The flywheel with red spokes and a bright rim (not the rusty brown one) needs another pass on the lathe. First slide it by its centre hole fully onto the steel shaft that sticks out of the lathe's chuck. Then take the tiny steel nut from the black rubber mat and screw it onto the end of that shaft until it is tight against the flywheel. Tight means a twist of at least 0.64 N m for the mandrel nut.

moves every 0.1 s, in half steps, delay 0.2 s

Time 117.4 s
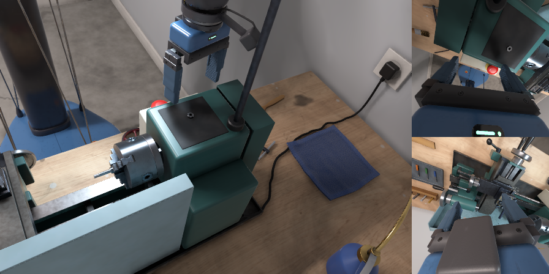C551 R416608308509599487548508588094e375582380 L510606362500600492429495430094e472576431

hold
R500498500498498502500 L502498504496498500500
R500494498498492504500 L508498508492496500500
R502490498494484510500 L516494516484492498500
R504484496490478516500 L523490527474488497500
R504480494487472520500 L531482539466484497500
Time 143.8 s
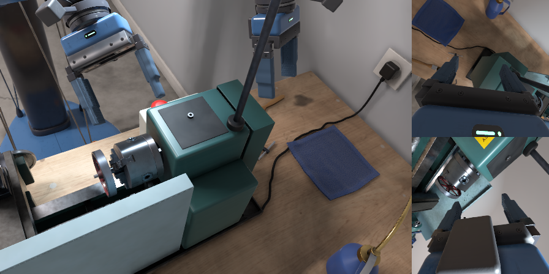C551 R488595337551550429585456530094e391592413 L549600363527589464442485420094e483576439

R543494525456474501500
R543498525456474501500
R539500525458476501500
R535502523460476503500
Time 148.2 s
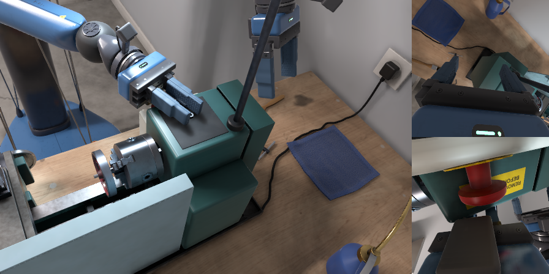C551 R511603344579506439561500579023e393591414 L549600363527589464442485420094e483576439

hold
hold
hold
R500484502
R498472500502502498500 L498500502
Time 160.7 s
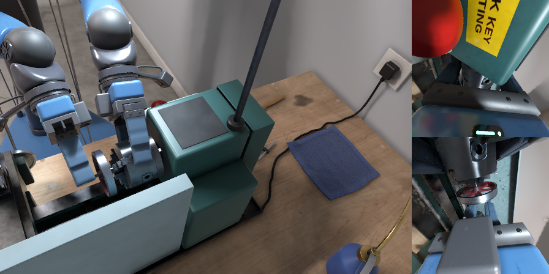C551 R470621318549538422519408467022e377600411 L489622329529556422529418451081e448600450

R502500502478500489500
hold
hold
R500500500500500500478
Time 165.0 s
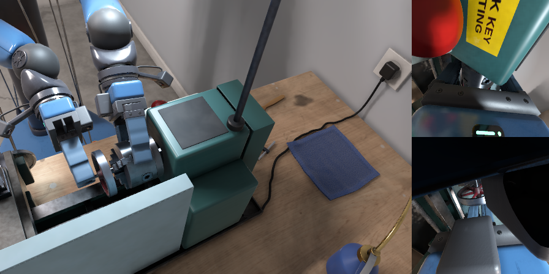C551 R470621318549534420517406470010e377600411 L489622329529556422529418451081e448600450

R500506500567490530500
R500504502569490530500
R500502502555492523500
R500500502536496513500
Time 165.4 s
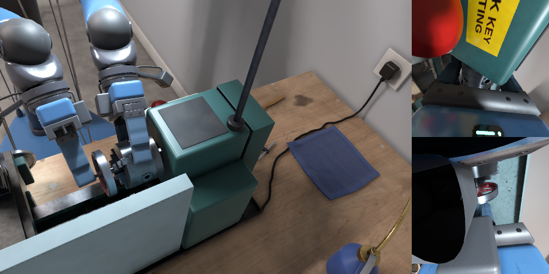C551 R470622318543573447537432436010e387589399 L489622329529556422529418451081e448600450

R500500502516498504500
R500498502504500502500
hold
hold
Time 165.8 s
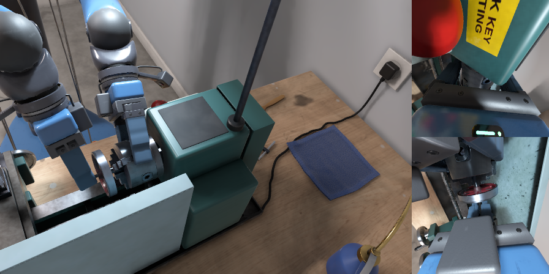C551 R470623318537586466544451425009e390582392 L489622329529556422529418451081e448600450

R500498502500500498513
R500498500498500498500
R500498500490500496500
R500498500480502493500
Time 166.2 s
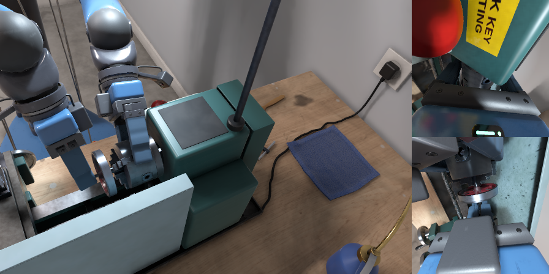C551 R470622318537586466543451424009e390582393 L489622329529556422529418451081e448600450

R500498498460506485500
R500498498443510477500
R500498498437510472500
R500496498437508470500
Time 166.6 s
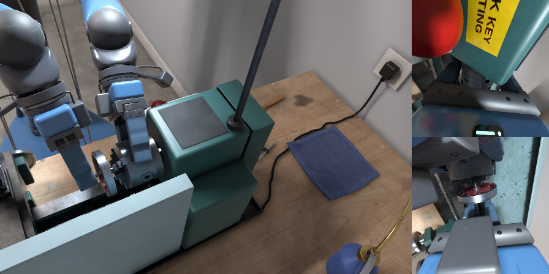C551 R470622318543569442534428440022e384593403 L489622329529556422529418451081e448600450

R500496500445506473500
R500496502457502477500
R502496502466502481500
R500500502480500489500
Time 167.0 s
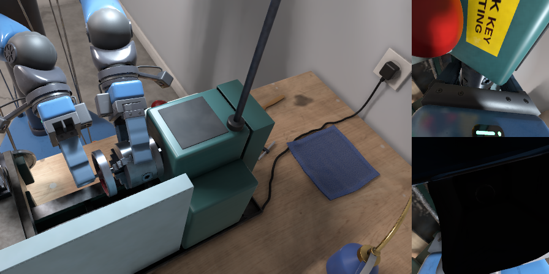C551 R470621318549534420517406470022e376600412 L489622329529556422529418451081e448600450

R500500502492500496500
hold
R500500500500500500500
hold
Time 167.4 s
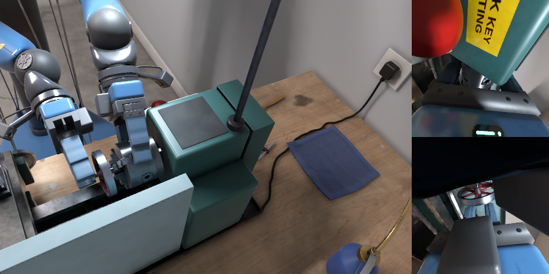C551 R470621318551521416511402482022e376601413 L489622329529556422529418451081e448600450

R500498498500500500478
hold
hold
R500500500508500504500
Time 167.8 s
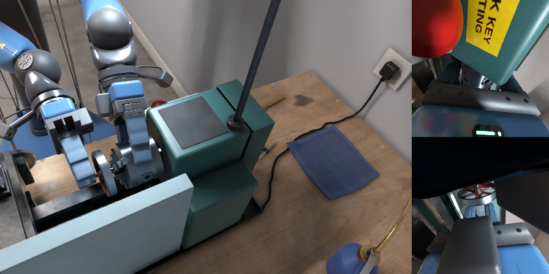C551 R470621318551521417511402482022e376601413 L489622329529556422529418451081e448600450

R500500500516500508500
R498500498526498515500
R498502498535498521500
R500502498543496523500
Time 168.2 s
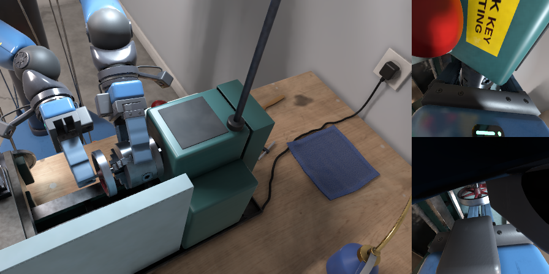C551 R470621318550530419515405474010e377600412 L489622329529556422529418451081e448600450

R500504498557494527500
R500504500569490532500
R500504502565490528500
R500502502550494519500
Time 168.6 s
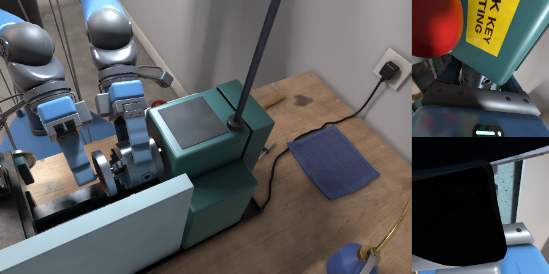C551 R470622318544567440533426442009e385591401 L489622329529556422529418451081e448600450

R498500500528498511500
hold
hold
R500498500500500498513
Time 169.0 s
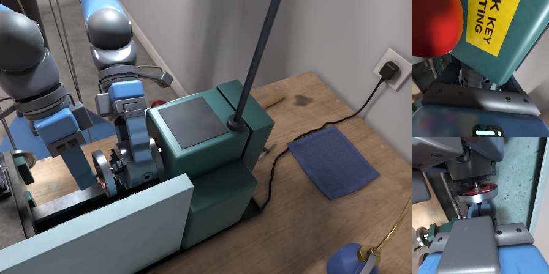C551 R470622318536587466544452424009e391582392 L489622329529556422529418451081e448600450

R500498500498500498500
R500498500492500496500
R500498500480502493500
R500500498460506485500
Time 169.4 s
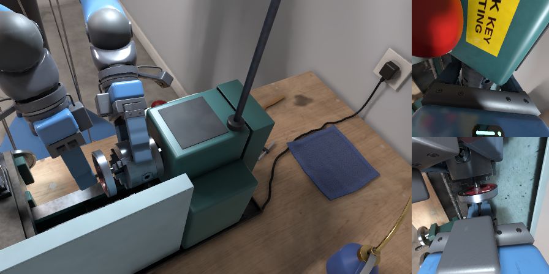C551 R470622318537586464543450425012e390583393 L489622329529556422529418451081e448600450

R500498498443510477500
R498496498437510472500
R500496498439508470500
R500496500445506473500
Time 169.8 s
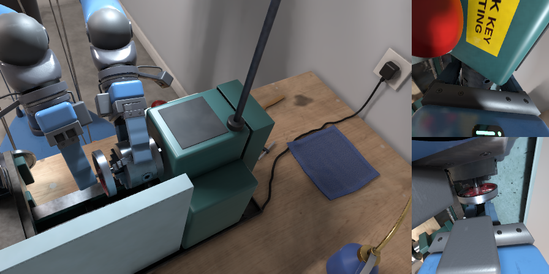C551 R470622318544564437532423444022e381596406 L489622329529556422529418451081e448600450

R500498502457504477500
R502498502466502481500
R502500502480500487500
hold
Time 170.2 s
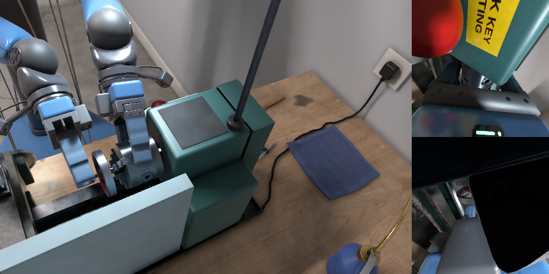C551 R470621318550528418514404476022e376601413 L489622329529556422529418451081e448600450

R500498500498500500500
hold
R498500500500500500478
hold
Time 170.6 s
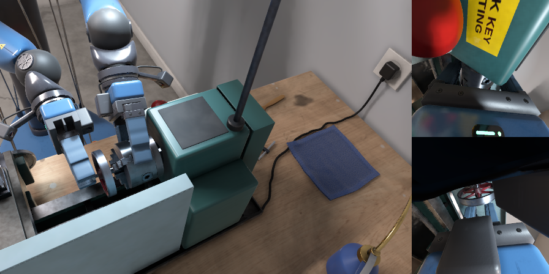C551 R470621318551521417511402482022e376601413 L489622329529556422529418451081e448600450

hold
R500500500506500504500
R500500500516500508500
R500500498528500515500
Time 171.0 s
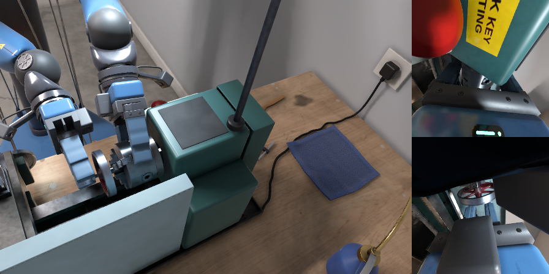C551 R470621318551521417511402481017e376601413 L489622329529556422529418451081e448600450

R500502498537498521500
R500502500543496523500
R500504498557492527500
R500504500569490532500
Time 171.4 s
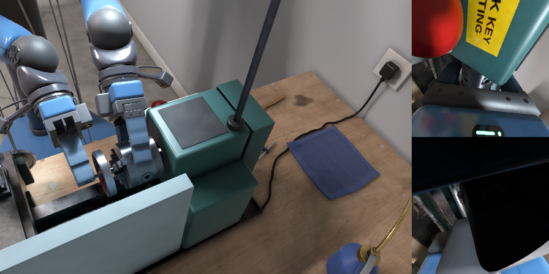C551 R470622318547550427525414456010e379598409 L489622329529556422529418451081e448600450

R500504502563490528500
R500502502550494519500
R500500502530496511500
R500500500
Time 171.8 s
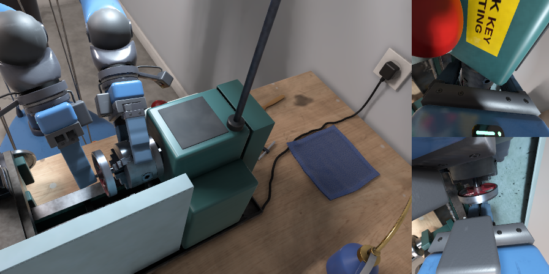C551 R470622318539582459542444428009e389584394 L489622329529556422529418451081e448600450

hold
hold
R500500500500500498513
R500500500498500498500
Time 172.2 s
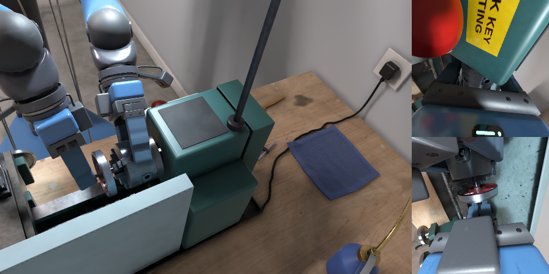C551 R470622318537587466544452424009e391582392 L489622329529556422529418451081e448600450

R500498500490502496500
R500498500480502493500
R500500498460506485500
R500500498443510477500
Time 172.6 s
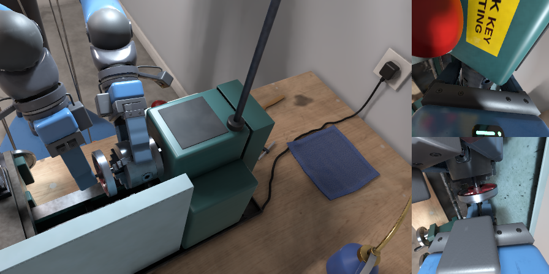C551 R470622318538584461542447427022e389585395 L489622329529556422529418451081e448600450

R500498498437510472500
R500494498439508470500
R500494500445506473500
R500496500457504477500
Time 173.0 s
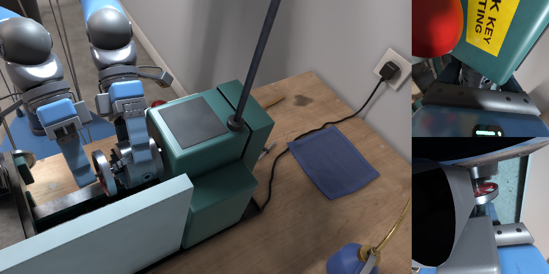C551 R470622318546554429526416453022e379598409 L489622329529556422529418451081e448600450

R502498502466500481500
R502500502480500489500
R500500502492500496500
hold
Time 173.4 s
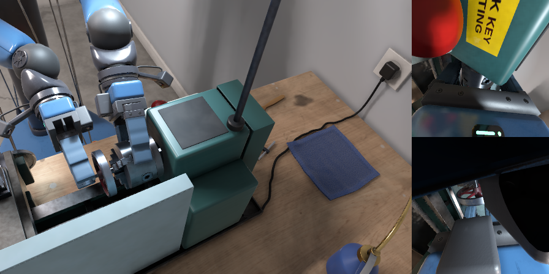C551 R470622318551523417512403480022e376601413 L489622329529556422529418451081e448600450

hold
R500498498500500500478
R500498498502500500500
R500500500510500504500
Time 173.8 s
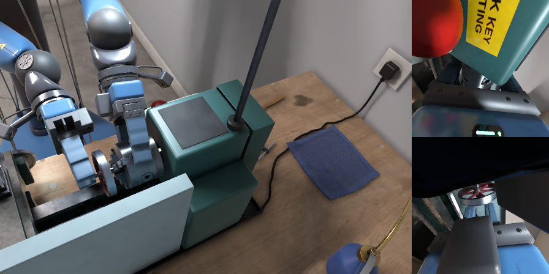C551 R470621318551521417510402482022e376601413 L489622329529556422529418451081e448600450

R500500500518500510500
R500500498528498517500
R500502500537498521500
R500502500547496525500
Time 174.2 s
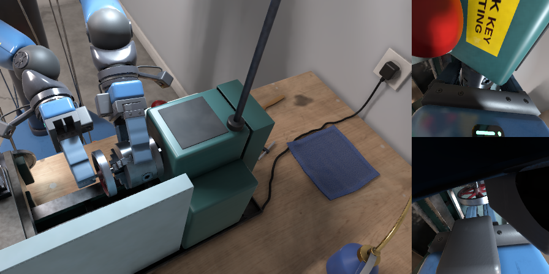C551 R470621318550531419516405473011e377600412 L489622329529556422529418451081e448600450

R500504500561492530500
R502504500569488530500
R502502502561490524500
R500500502546494517500
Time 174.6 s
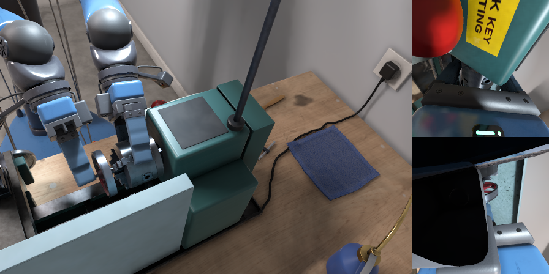C551 R470622318543569442535428440010e386590400 L489622329529556422529418451081e448600450

R500500502524498509500
hold
hold
R500498500500500500513
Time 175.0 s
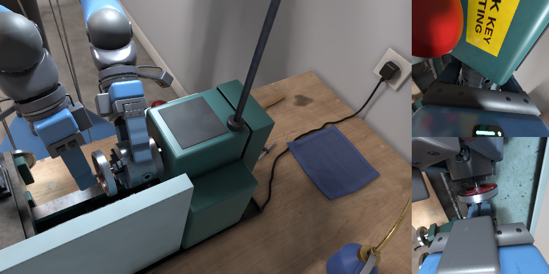C551 R470622318537587466544452424009e390582392 L489622329529556422529418451081e448600450

R502498500498500500500
R502498500490502496500
R502498500480502491500
R500498498460506485500
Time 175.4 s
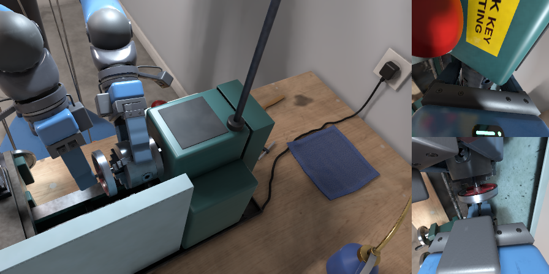C551 R470622318537586464544450425009e390583394 L489622329529556422529418451081e448600450

R498498498443510477500
R498498498437510472500
R498496498439508470500
R500496500445506473500
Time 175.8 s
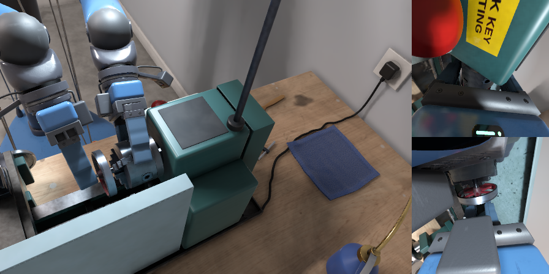C551 R470622318544564437532423444022e381596406 L489622329529556422529418451081e448600450

R500498502457504477500
R502498502466502481500
R502500502480500489500
R500498502492498496500
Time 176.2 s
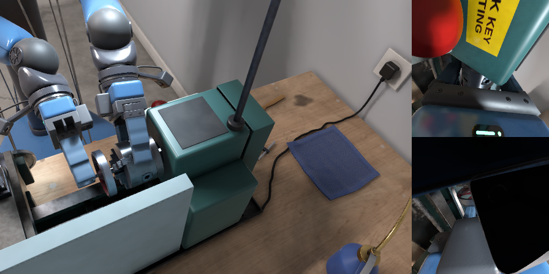C551 R470621318550528418514404476022e376601413 L489622329529556422529418451081e448600450

R498498500
hold
R500500498500502500478
hold
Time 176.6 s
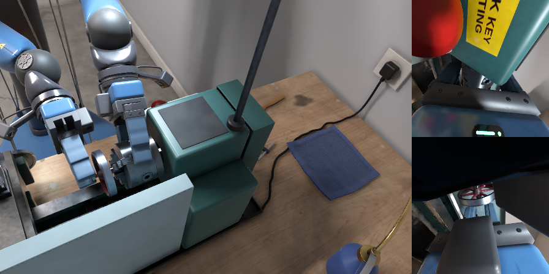C551 R470621318551521417511402482022e376601413 L489622329529556422529418451081e448600450

hold
R500500500508500504500
R498500500516498508500
R498500498526498515500
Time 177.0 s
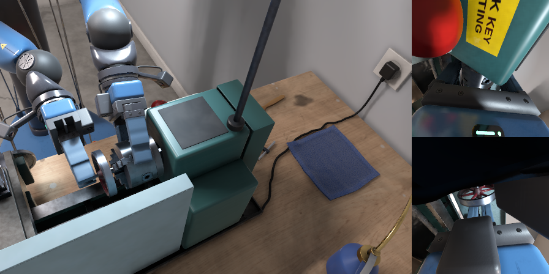C551 R470621318551522416511402481010e376601413 L489622329529556422529418451081e448600450

R498500498537498521500
R498502500545496523500
R500504500557494527500
R500504500569490532500
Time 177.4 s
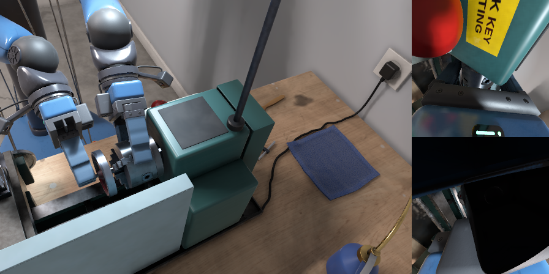C551 R470622318548546425523411460010e379598409 L489622329529556422529418451081e448600450

R500502502563490528500
R500500502550492519500
R498500502528496511500
R498498500510500502500
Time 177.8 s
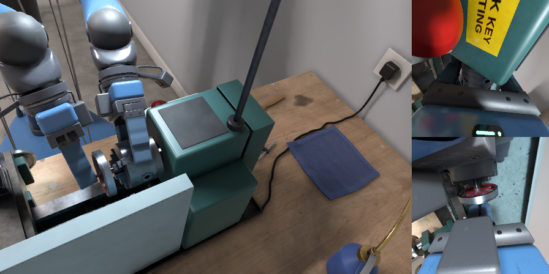C551 R471622318539582458542444428009e390584394 L489622329529556422529418451081e448600450

hold
R500498500500500500500
hold
R500498500500500500513
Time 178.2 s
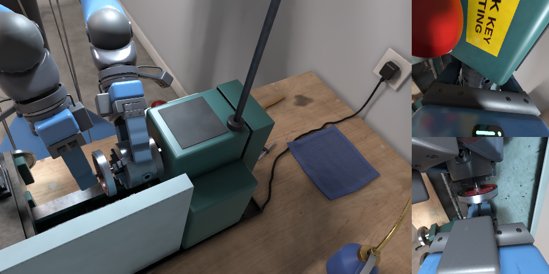C551 R470623318537587466544452424009e391582392 L489622329529556422529418451081e448600450

hold
hold
R500498500492500496500
R500498500480502491500
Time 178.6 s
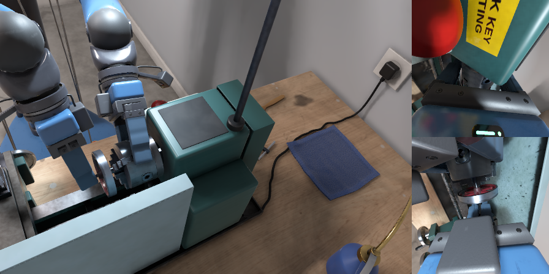C551 R471622318537587466544452424020e391581392 L489622329529556422529418451081e448600450

R500502500462506485500
R500500498445510479500
R498498498437510474500
R500494498437508470500
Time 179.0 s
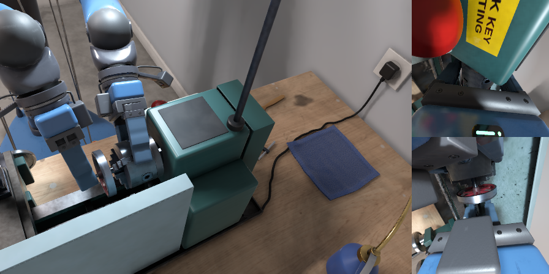C551 R470622318543570442534429439022e384592402 L489622329529556422529418451081e448600450

R500494500445506471500
R500498502457504477500
R502498502466502481500
R502500502478500487500
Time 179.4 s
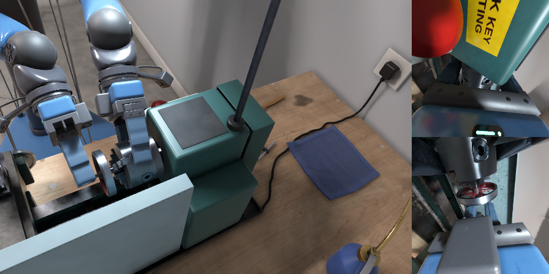C551 R470621318549532419516405472022e377600412 L489622329529556422529418451081e448600450

hold
R500500500498500500500
hold
R500498500500500500478
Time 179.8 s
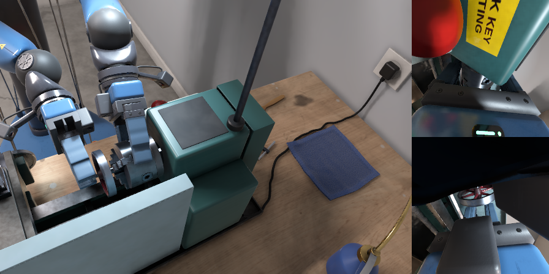C551 R471621318551521417510402482022e376601413 L489622329529556422529418451081e448600450

hold
R498500500
R498500500506500504500
R498500500514500508500
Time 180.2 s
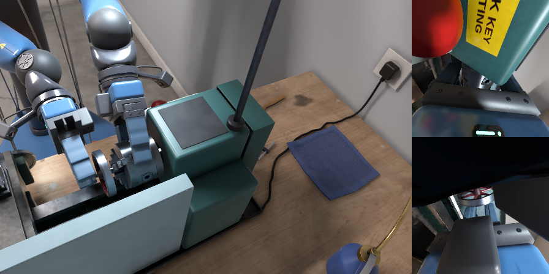C551 R471621318551521417511402482015e376601413 L489622329529556422529418451081e448600450

R498500498526500513500
R498502498536498519500
R500502498543496523500
R500504498555494527500
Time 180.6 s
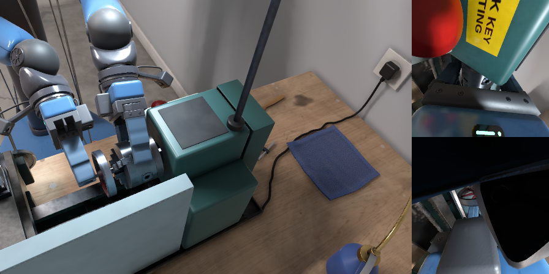C551 R470621318549541423520409465009e378599411 L489622329529556422529418451081e448600450

R500504500569490532500
R500504500565490528500
R500502500552492519500
R500500500530496511500
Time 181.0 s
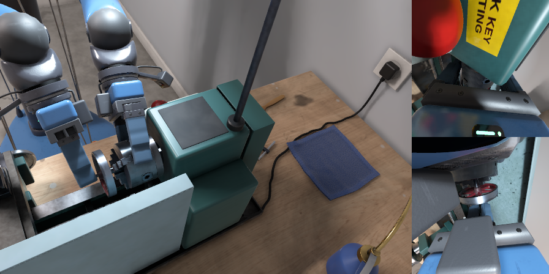C551 R470622318540579454540440431009e387587397 L489622329529556422529418451081e448600450

R500500500
hold
hold
R500500500500500500513
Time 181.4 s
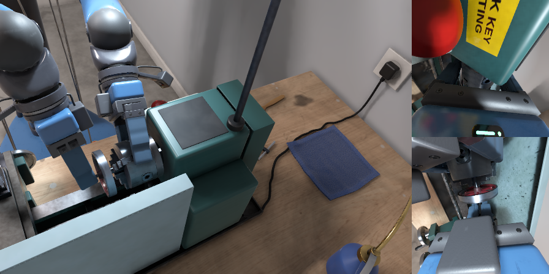C551 R470622319537586466544451425009e391582393 L489622329529556422529418451081e448600450

hold
R500498500492502496500
R500498498480502491500
R500500498460506485500
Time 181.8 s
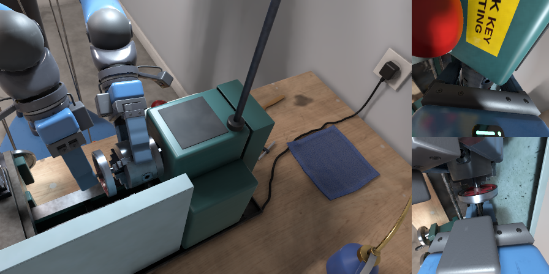C551 R471622318538585463543449426022e390583393 L489622329529556422529418451081e448600450

R500498498443510477500
R498498498437510472500
R498496498437508470500
R500494500445506473500
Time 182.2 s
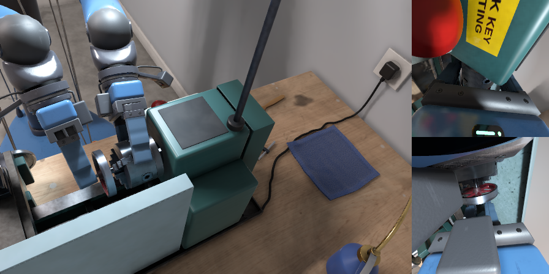C551 R470622318546559433529419449022e381596406 L489622329529556422529418451081e448600450

R502496502459504477500
R502498502466502481500
R502500502478500489500
hold
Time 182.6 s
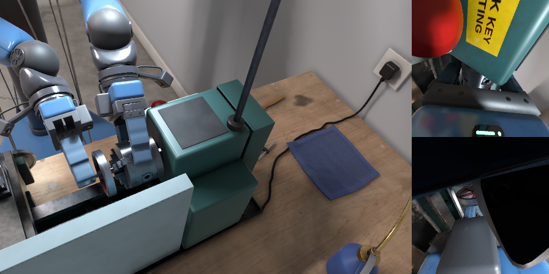C551 R470621318550524417512403479022e376601413 L489622329529556422529418451081e448600450

hold
R498500500
R498500500500500500478
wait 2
R500500500508500504500
